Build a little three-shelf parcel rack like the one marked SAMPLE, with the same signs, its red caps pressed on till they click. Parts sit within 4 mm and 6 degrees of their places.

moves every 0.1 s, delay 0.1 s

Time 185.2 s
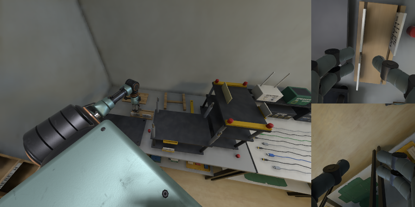C551 R588682216517598498439512578036t500473645i512526647m488526647e535616150 L461677381501600494514506599023t500521646i512481646m488480647e422607316 E540550

L489507498500502502500
hold
L500499499
hold
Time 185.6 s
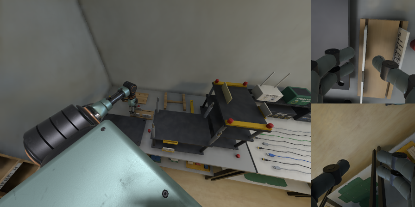C551 R588682216517598498439512578036t500473645i512526647m488526647e535616150 L457679381499600494516506599023t500521646i512481646m488480647e421607315 E540550

hold
hold
L501498499
L502498499
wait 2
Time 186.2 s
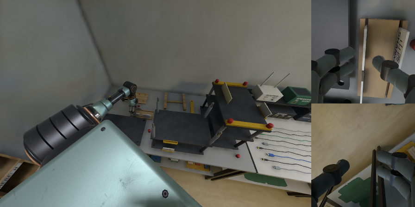C551 R588682216517598498439512578036t500473645i512526647m488526647e535616150 L458679381499600494516506599023t500521646i512481646m488480647e421607315 E540550

hold
L500507499
L499514499
L499519499
L499520499501500500500
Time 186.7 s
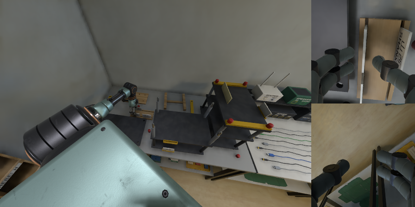C551 R588682216517598498439512578036t500473645i512526647m488526647e535616150 L458683381499600494516507599023t500521646i512481646m488480647e424610315 E540550

L500519499
L500513499
L501507498
hold
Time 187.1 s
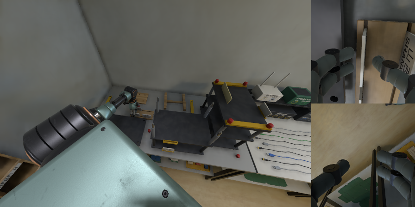C551 R588682216517598498439512578036t500473645i512526647m488526647e535616150 L458690381499600494516506599023t500521646i512481646m488480647e427612314 E540550

hold
L499499499t500495500i500504500m500504500
Li500505500m500505500
Lt500494500m500505500
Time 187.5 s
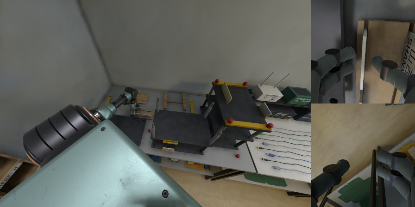C551 R588682216517598498439512578036t500473645i512526647m488526647e535616150 L457690381499600494516506599018t500518646i512483647m488483647e427612314 E540550

Lt500494500i500505500m500505500
Lt500495500i500505500m500505500
Lt500495500i500505500m500505500
Lt500495500i500505500m500505500
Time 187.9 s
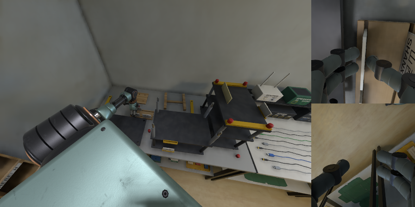C551 R588682216517598498439512578036t500473645i512526647m488526647e535616150 L457690381499600494516506599006t500512646i512489647m488488647e427612314 E540550

Lt500495500i500505500m500505500
Lt500495500i500505500m500505500
Lt500497498i500502499m500502499
Lt500491495i500506497m500507497
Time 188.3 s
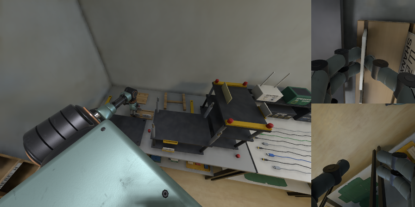C551 R588682216517598498439512578036t500473645i512526647m488526647e535616150 L457690381499600494516506599001t500509647i512491647m488491647e427612314 E540550

Lt500485492i500511495m500511495
Lt500484491i500512494m500512494
L501497499t500484492i500512494m500512494
L501485499m500512494
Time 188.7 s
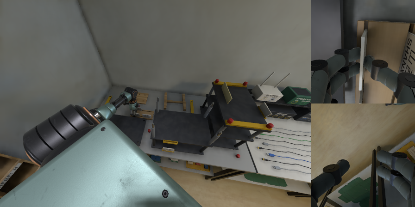C551 R588682216517598498439512578036t500473645i512526647m488526647e535616150 L458690381499600494516506599000t500508645i512492646m488492646e427612314 E540550

L501472501
L506459507500501500500
L515452513
L526448519500501500500
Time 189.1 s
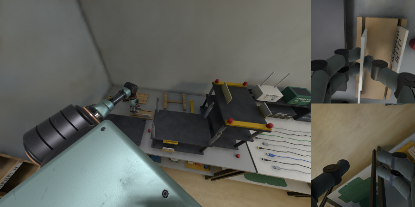C551 R588682216517598498439512578036t500473645i512526647m488526647e536616151 L461675384499600494517506598000t500507645i512492646m488492646e424608317 E540550

L535449520500501500500
L546458515500502500500
L555465508500502500500
L560473502500502500500
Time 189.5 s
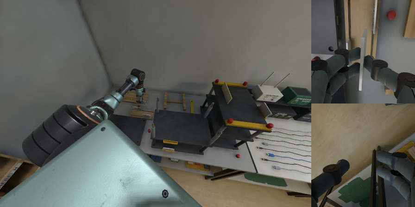C551 R588682216517598498439512578036t500473645i512526647m488526647e535616150 L479657390499600494519506598000t500507645i512492646m488492646e440608325 E540550

L562477498500502500500
L564481495500503500500
L566483494500503500500
L565485493500503500500
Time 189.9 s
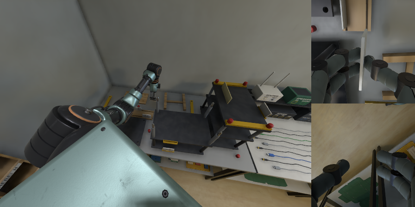C551 R588682216517598498439512578036t500473645i512526647m488526647e535616150 L505649390499600494522506597000t500507645i512492646m488492646e465609327 E540550

L566485493500503500500
L565485492
L564484491501502500500
L562483487501503500500
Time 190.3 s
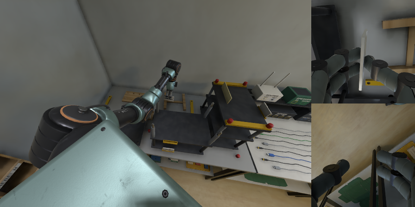C551 R587682216517598498439512578036t500473645i512526647m488526647e535616150 L532643387498600494526506596000t500507645i512492646m488492646e489602327 E540550

L560483483501503500500
L556483476500502499500
L552483471500502499500
L536486473
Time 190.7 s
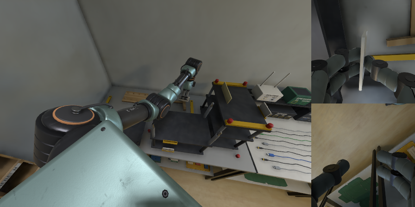C551 R587682216517599498439512578036t500473645i512526647m488526647e534616150 L556637378498600494529506595000t500507645i512492646m488492646e506592323 E540550

L520490479
L508495488
L501499495500501499500
L498500500
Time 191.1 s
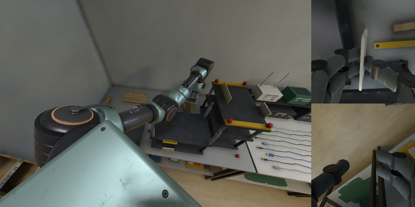C551 R587682216517599498439512578036t500473645i512526647m488526647e534616150 L562634372498600495530506595000t500507645i512492646m488492646e509592319 E540550

hold
hold
B495498502
B485493505
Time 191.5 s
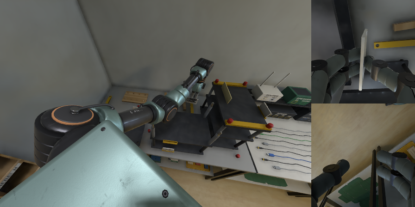C551 R587682215517599498439512578036t500473645i512526647m488526647e534616150 L562635372498600494531506595000t500507645i512492646m488492646e509592319 E540550

B473488510
B463483513
B455479516
B448475519
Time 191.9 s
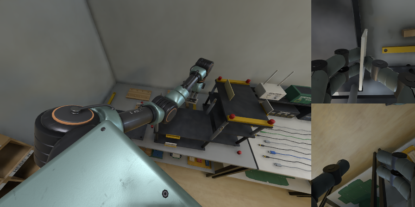C551 R587682215517598498439512578036t500473645i512526647m488526647e534616149 L562634372499600494531506595000t500507645i512492646m488492646e509593318 E540550

B442472522
B441471522
B440471522
B440471522
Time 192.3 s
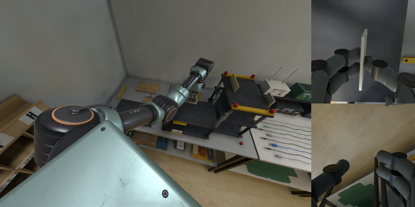C551 R587682215517599498439512578036t500473645i512526647m488526647e535616150 L562634372498600494531506595000t500507645i512492646m488492646e509592319 E540550

B444473521
B449476519
B456479516
B463483513
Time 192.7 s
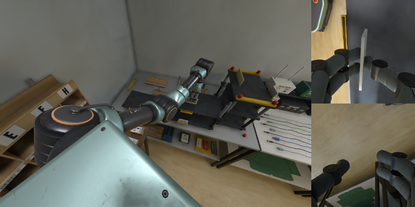C550 R588682216517599498439512578036t500473645i512526647m488526647e535616152 L563634373499600495531505595000t500507645i512492646m488492646e510592321 E540550

B473487510
B484493506
hold
L500501503499500501500
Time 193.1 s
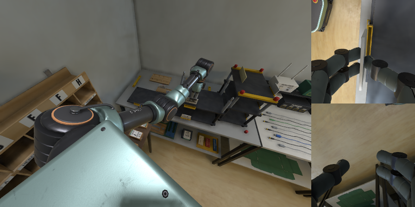C550 R588682217517599498439512578036t500473645i512526647m488526647e535616152 L563634373499600495531505595000t500507645i512492646m488492646e510592321 E540550

hold
Lt500486493i500513494m500513494
hold
hold
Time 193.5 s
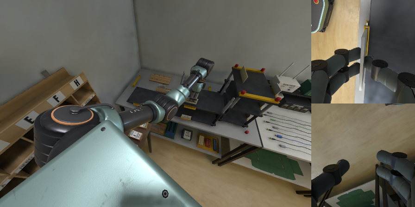C551 R587682215517599498439512578036t500473645i512526647m488526647e534616149 L562634372498600494530507595000t500508645i512492646m488492646e509591319 E540550

hold
hold
hold
L499500501
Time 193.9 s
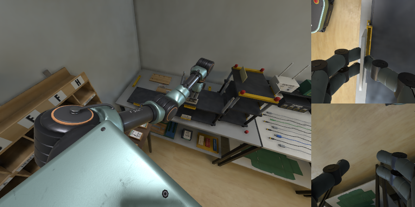C551 R587682216517599498439512578036t500473645i512526647m488526647e535616150 L562634372498600494530506595000t500508645i512492646m488492646e509591320 E540550

L499499499
L500504499
L502512500
L503517501
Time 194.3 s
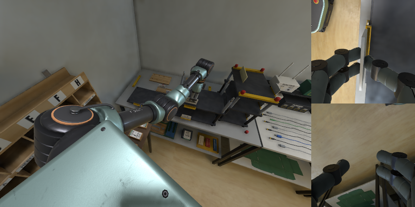C551 R587682216517599498439512578036t500473645i512526647m488526647e535616150 L563637373498600494530506595000t500508645i512492646m488492646e510591320 E540550

L504516502500500499500
L502510501
L500503500
hold
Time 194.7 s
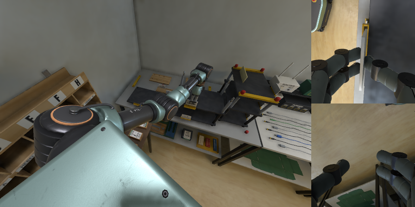C551 R587682216517599498439512578036t500473645i512526647m488526647e534616150 L564642373498600494531506595000t500508645i512492646m488492646e509591320 E540550

hold
L499499499
hold
L499500499499500498500
L498500500498500495500
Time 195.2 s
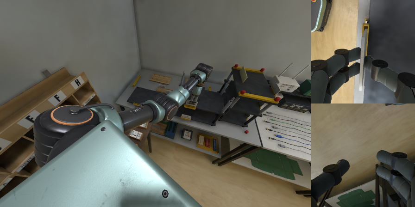C551 R587682216517599498439512578036t500473645i512526647m488526647e534616150 L564642373499600494531506595000t500508645i512492646m488492646e509591320 E540550

L496501500497499494500
L497501499496499494500
L498502499497500496500
L499503500
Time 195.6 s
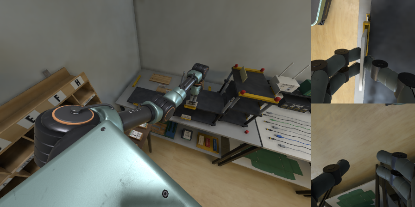C551 R587682216517599498439512578036t500473645i512526647m488526647e535616150 L564643373507599489530508595000t500508645i512492646m488492646e506593321 E540550

L499504500
L499502501
L498501501
L496501501
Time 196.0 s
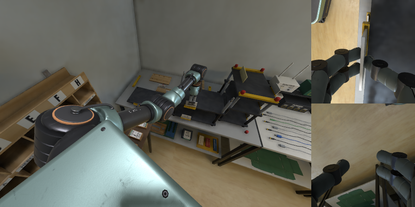C551 R587682216517599498439512578036t500473645i512526647m488526647e534616150 L564644374507599489531509595000t500508645i512492646m488492646e506593322 E540550

L496502500
L497503499501500501500
L500504499501500503500
L502505498502500505500
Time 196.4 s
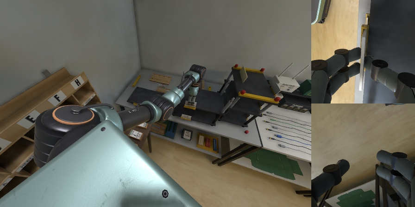C551 R587682216517599498439512578036t500473645i512526647m488526647e535616150 L563646374506599490531508595000t500508645i512492646m488492646e506593321 E540550

L503505498502500506500
L503505497502500506500
L501503498502500504500
hold
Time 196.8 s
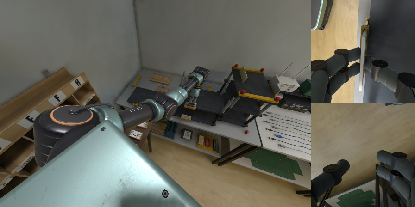C551 R587682216517599498439512578036t500473645i512526647m488526647e534616150 L564648373498600492530508595000t500508645i512492646m488492646e510589321 E540550

hold
Lt500491496i500508496m500509496
Lt500498499i500502499m500502499
Lt500501500i500499500m500499500
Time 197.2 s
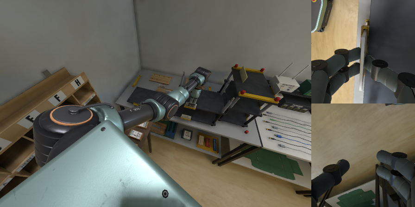C551 R587682216517599498439512578036t500473645i512526647m488526647e535616150 L564648373497600493530508595000t500508645i512492646m488492646e510589321 E540550

Lt500502500i500498500m500498500
Lt500503500i500497500m500497500
Lt500506500i500495500m500495500
Lt500511500i500490500m500490500
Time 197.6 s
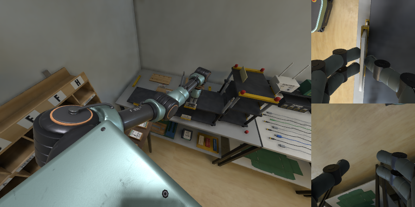C551 R587682216517599498439512578036t500473645i512526647m488526647e534616150 L564648373497600493530508595006t500512645i512488646m488488646e510589321 E540550

Lt500509500i500492500
Lm500494500
hold
hold
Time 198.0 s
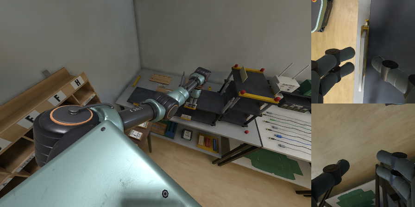C551 R587682216517599498439512578036t500473645i512526647m488526647e534616150 L564648373497600493530508595023t500521645i512481646m488480647e510589321 E540550

hold
L499495499
L499483499
L499473498500496499500t500506500i500494500m500494500
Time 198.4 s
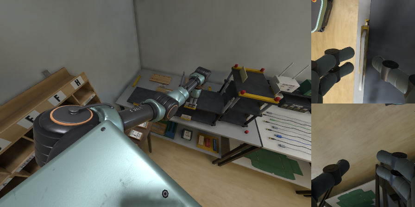C551 R587682216517599498439512578036t500473645i512526647m488526647e534616150 L564646373497600493530508595023t500521645i512481646m488480647e510589321 E540550

L498471495502487496500t500508500i500491500m500492500
L495476491504478494500
L491485487504473492500t500504500
L488492485504471491500
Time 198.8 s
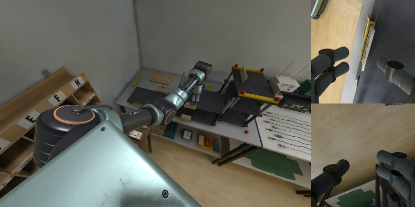C551 R587682216517599498439512578036t500473645i512526647m488526647e534616150 L563636371507600498504502600039t500528645i512472646m488473647e506599316 E540550

L485498485503470491500
L483501486503470491500
L480505489503471491500
L477508490503470490500
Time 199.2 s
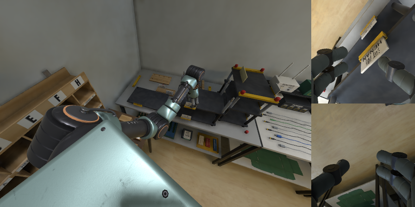C551 R587682216517599498439512578036t500473645i512526647m488526647e535616150 L557637365519598508462499592040t500529645i512472646m488472647e498613306 E540550

L475511493502470490500
L474514495502470491500
L473516498501471491500
L472517500501471490500
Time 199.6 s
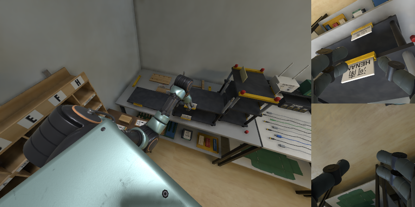C551 R587682216517599498439512578036t500473645i512526647m488526647e535616150 L547642364526594521427505568040t500529645i512472646m488472647e486623296 E540550

L472518502502471490500
L472518503502471490500
L471517505502471490500
L471517507502471489500
